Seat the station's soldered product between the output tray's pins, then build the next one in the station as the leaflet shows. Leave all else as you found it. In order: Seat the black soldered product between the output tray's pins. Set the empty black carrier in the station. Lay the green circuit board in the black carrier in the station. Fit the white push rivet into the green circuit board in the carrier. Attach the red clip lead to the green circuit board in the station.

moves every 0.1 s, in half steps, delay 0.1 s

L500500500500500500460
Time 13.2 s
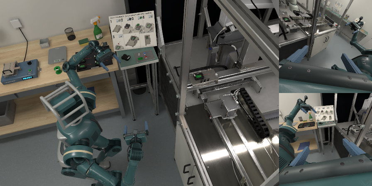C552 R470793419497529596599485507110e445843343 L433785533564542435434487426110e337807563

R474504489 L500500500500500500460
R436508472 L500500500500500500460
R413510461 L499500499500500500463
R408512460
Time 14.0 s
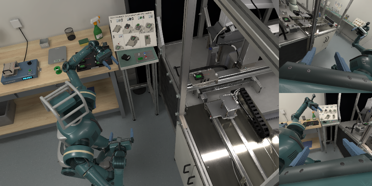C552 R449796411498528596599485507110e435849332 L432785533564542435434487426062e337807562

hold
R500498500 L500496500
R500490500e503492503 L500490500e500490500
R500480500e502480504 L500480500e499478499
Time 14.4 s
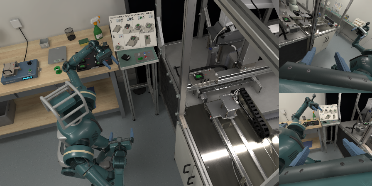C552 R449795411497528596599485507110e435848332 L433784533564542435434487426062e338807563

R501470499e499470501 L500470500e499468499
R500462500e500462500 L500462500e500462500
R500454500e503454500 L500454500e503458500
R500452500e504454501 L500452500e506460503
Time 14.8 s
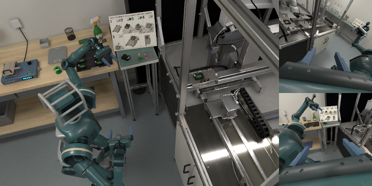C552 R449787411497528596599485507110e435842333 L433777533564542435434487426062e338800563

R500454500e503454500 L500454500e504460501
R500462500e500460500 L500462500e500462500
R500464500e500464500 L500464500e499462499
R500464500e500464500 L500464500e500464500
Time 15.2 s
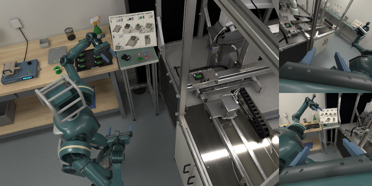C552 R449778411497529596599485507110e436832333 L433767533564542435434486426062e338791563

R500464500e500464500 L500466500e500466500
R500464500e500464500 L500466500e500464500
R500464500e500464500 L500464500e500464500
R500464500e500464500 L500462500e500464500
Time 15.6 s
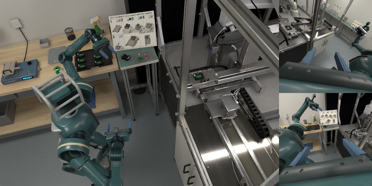C552 R449770411497529596599485507110e436824333 L433759533564542435434487426062e338783563

R500464500e500464500 L500464500e500464500
R500464500e500464500 L500464500e500464500
R500464500e500464500 L500464500e500464500
R500464500e500464500 L500464500e500464500
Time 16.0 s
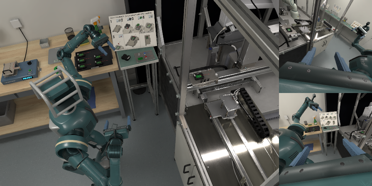C552 R449761411497529596599485507110e436816333 L433751533564542435434487426062e338775563

R500466500e499466501 L500466500e500466500
R500466500e497464500 L500464500e497464500
R500460500e500460500 L500460500e499458499
R500460500e500460500 L499462499e499462499
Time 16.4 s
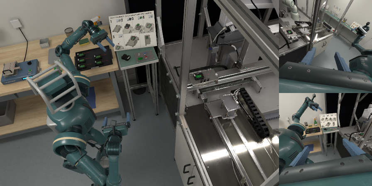C552 R449753411497529596599485507110e436808333 L433743533564542435434487426062e338767563

R500460500e500460500 L500460500e500462500
R500460500e500460500 L500460500e500460500
R500462500e500460500 L500460500e500460500
R500464500e499464499 L500464500e499462499
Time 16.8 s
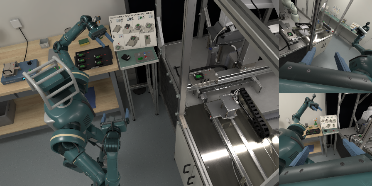C552 R449744411497529596599485507110e436799333 L432734533564542435434486426062e338758563

R500472500e497470500 L500472500e496466499
R500480500e494480500 L500482500e494474497
R500490500 L500490500e497488500
Le500496500
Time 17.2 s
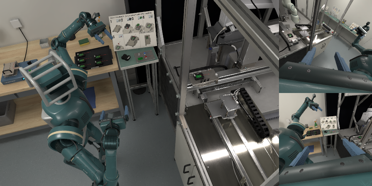C552 R449739411497528596599485507110e435792333 L432729533564542435434487426062e337751562

hold
hold
hold
hold
B504501498
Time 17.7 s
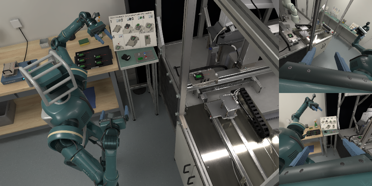C552 R449739411497528596599485507110e435792333 L432728533564542435434487426062e337750562

B512503492
B523506485
B534509478
B543512472
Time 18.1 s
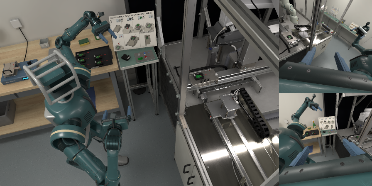C552 R454739410501528596599485504110e438792333 L442728533562542433432487428062e345750565

B551513467
B557514463
B560515462
B563516460
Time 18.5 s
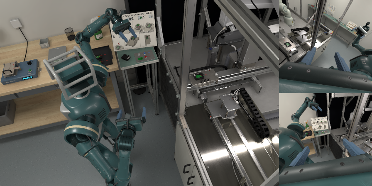C552 R474739408511528595599485494110e448792332 L475728532554542427424487436062e379750572

B562515460
B560514461
B555514464
B548513469
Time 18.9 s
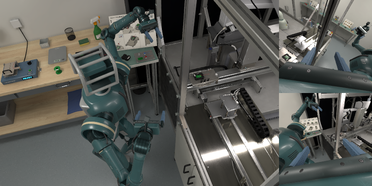C552 R498739402522529593597485482110e462792331 L513729525545542421417486446062e423750577

B541511473
B532508479
B522505486
B511503493
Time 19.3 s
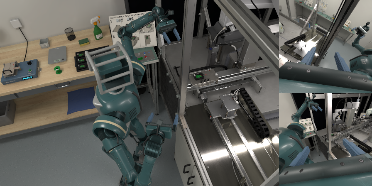C552 R511739398529529591596485474110e472792329 L536729519539542418413486452062e453750578

hold
hold
hold
hold
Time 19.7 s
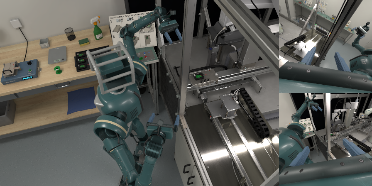C552 R512739397530528591595485474110e473792328 L537728518538542418413487453062e458750578

hold
hold
hold
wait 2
L503504499502500501500
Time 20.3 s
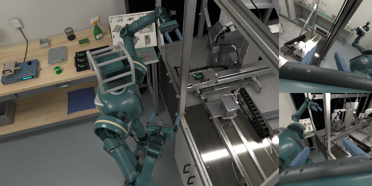C552 R512739397530528591595485474110e473792328 L538728518538542418413487453062e458750578

L509510495505500502500
L517520490508498506500
L527530488512496508500e527498503
L533540486516496509500e538498504
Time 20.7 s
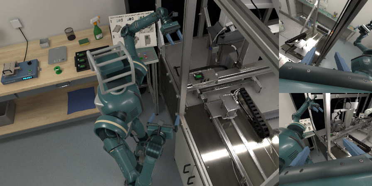C552 R512739397530528591595485474110e473792328 L540732517538547420414486451062e459749578

L540548485517496510500e545496502
L546558481521494512500e552496501
L550566481521492512500e555500500
L554572482522492510500e562508499
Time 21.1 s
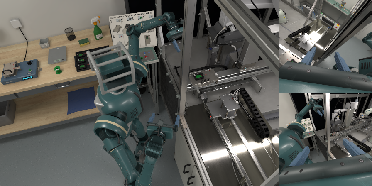C552 R512739397530528591595485474110e473792328 L549743513536561430417487446062e470749578

L556576481522490510500e567514497
L558580482521488507500e568524495
L559582485520486504500
L558584487516484503500
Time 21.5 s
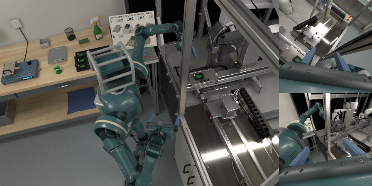C552 R512739397530528591595485474110e473792328 L562761509537574444422491438062e484752578

L555586489513480501500
L553584493509478500500e544560489
Re500502500 L551582499506474496500e536570488
L547582508504470495500e523576488
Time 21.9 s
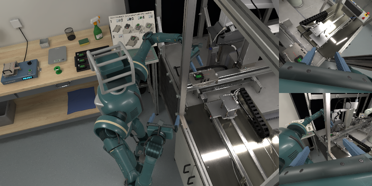C552 R512739397530529591595485474110e473792328 L574780507544579456433497426062e496764575

L541582516502466496500e509578489
L535574524498466495500e499578487
L528572535498464495500e489578486
L520570544498460495500e477576488
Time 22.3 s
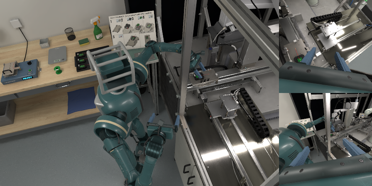C552 R512739397530528591595485474110e473792328 L583797511555577469453498412062e499781573

L514566552499460493500e468568488
L505560557499460493500e461560489
L497554560498462495500
L492548562500464496500
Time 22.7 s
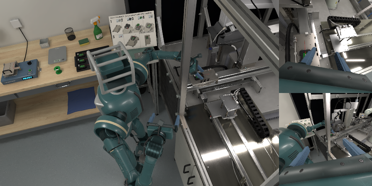C552 R512739397530528591595485474110e473792328 L585811523566574486482498402062e492797570

L489540559502466496500
L485534553502470496500
L485528548503476497500
L487520540503482497500e473510497
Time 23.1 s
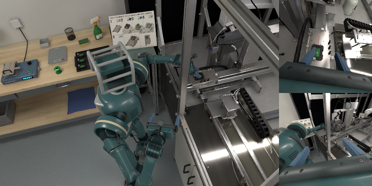C552 R512739397530528591595485474110e473792328 L582820535570572503506498400062e483806568

L490514528503486499500e480504500
L493508516e489504500
L498504505500496500500e496502500
L500500500
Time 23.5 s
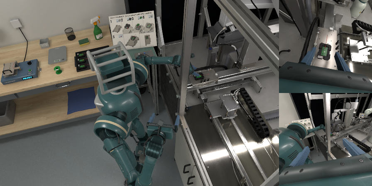C552 R512739397530528591595485474110e473792328 L580823541570571510514500401062e478808567

hold
hold
L513526501500502500500
L525550502501504498500
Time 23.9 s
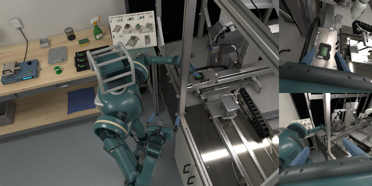C552 R512739397530528591595485474110e473792328 L581823541570571510515500401062e479808567

L522550501
L509536500
L503524499
L500514500
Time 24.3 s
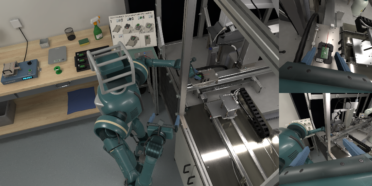C552 R512739397530528591595485474110e473792328 L584833541570570509513500401062e479810565

L500506500
hold
hold
L500500500500500500484
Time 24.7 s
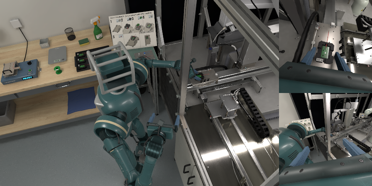C552 R512739397530528591595485474110e473792328 L584834541570570509513500401062e478811565

hold
hold
hold
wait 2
L500474500500500500490
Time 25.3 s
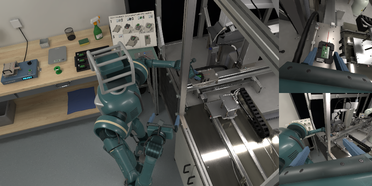C552 R512739397530528591595485474110e473792328 L584834541570570509513500401054e478811565

L501448498500502500500
L509448491500508500500
L516460483501516498500
L525474474500526496500
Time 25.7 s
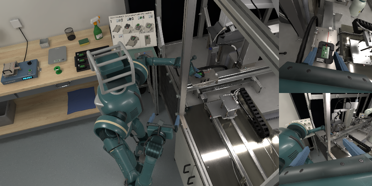C552 R512739397530528591595485474110e473792328 L585826540571570507511500401054e481808566

L531482465499534493500
L532486462497536492500
L530488461497536492500
L530488461499538493500
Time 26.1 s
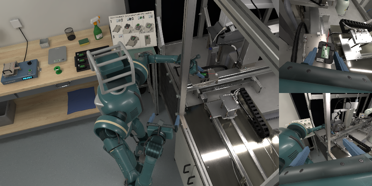C552 R512739397530528591595485474110e473792328 L591822533573568490488499401054e485804568

L530488461499536493500
L530488461499536493500
L531488459500536496500
L532492457499536497500
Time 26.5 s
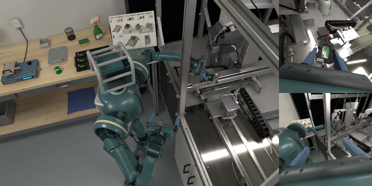C552 R512739397530528591595485474110e473792328 L598819524571564469460500408054e491799569

L530496457501536498500
L531500455501536498500
L532502453502536501500
L534504449504536502500
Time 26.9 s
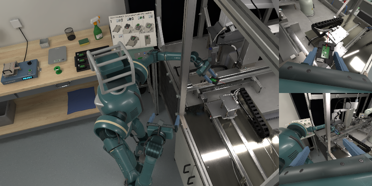C552 R512739397530529591595485474110e473792328 L605818514560563451437500423054e502798565

L533506447504536502500
L532508448504536502500
L533506451505536502500
L534506449505536502500
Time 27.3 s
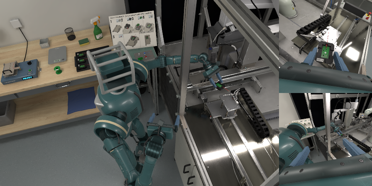C552 R512739397530529591595485474110e473792328 L612820503543566438418501443054e517801553

L534506449504536502500
L533506451504536502500
L530506452505532502500
L525508450504522502500
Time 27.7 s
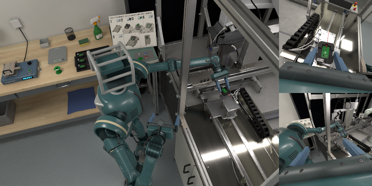C552 R512739397530529591595485474110e473792328 L619821492523568430405500469054e533796536

L517510453502512501500
L510506474
L503502493
L501500503500500500500
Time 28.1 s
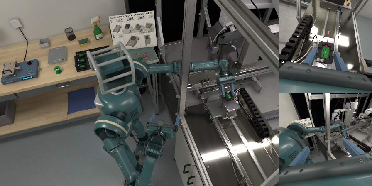C552 R512739397530528591595485474110e473792328 L623823482514570430402500481054e541789524

hold
hold
L502504477
L504508456
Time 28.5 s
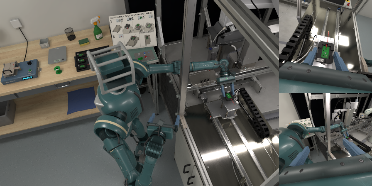C552 R512739397530528591595485474110e473792328 L623823482513570430402500481054e541788523

L507512450502500501500
L507510459
L504512476
L501514494
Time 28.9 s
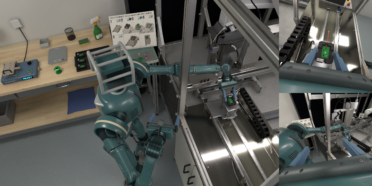C552 R512739397530528591595485474110e473792328 L625825473513571430402500481054e542788518

L499516502
L500514500
L500514500
L500512500
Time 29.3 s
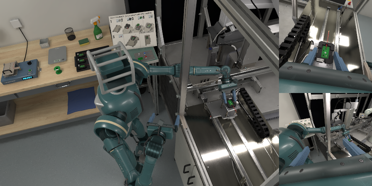C552 R512739397530528591595485474110e473792328 L625828472513570430402500481054e542789517

L500508500
hold
hold
L499506502500500500510
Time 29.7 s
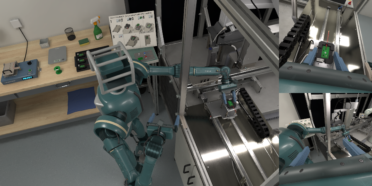C552 R512739397530528591595485474110e473792328 L625829472514570430402500481054e543789516

L499506502500500500505
hold
hold
hold
